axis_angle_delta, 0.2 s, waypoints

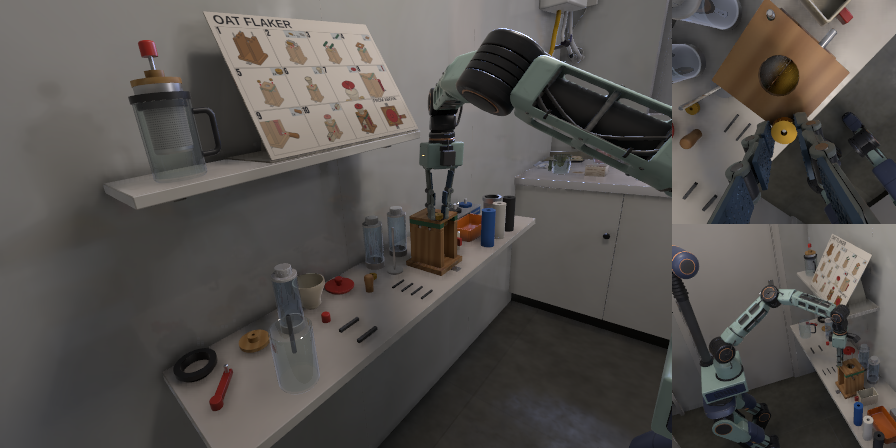R 579 -179 183, 2 7 -100, -58 -81 -7, 25. Base. Camera 108 597 480, 71 -62 -33, -68 -73 -11

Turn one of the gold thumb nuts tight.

position: 0.0 0.0 0.0; rotation: 0.25 -0.26 0.93 0.9; gripper: 3.3
base: 0.0 0.0 0.0
